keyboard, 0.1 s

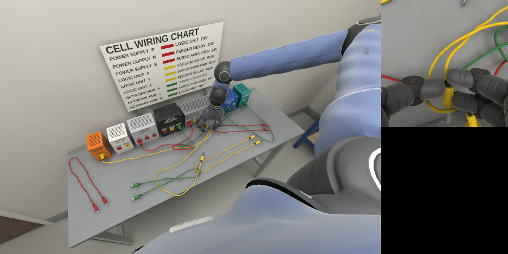R 98 742 569, -11 99 -3, -99 -11 -8, 4, tips 0 -11 158, 15 11 160, -15 20 159. Base. Head -26 52. Camera 823, 0 79 62, 100 0 0

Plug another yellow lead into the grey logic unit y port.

> d2 f7 w11 q4 j1 x4
